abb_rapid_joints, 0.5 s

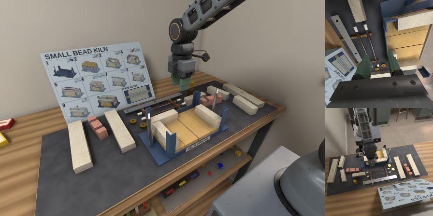R joints -3 23 99 0 58 94, 519 29 158, 0 1 -100, -100 2 0, 42. Torso joints 518. Base. Camera 109 361 410, 70 -43 -57, -53 -85 -1
MoveAbsJ [-3.4,23.4,99.0,0.5,57.9,94.4], vmax, fine, tool0;
g_MoveTo 42.0;
Set_torso [518.5];
Set_base [0.0,0.0,0.0];

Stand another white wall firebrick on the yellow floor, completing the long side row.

MoveAbsJ [8.2,35.5,90.3,-0.2,54.5,83.9], vmax, fine, tool0;
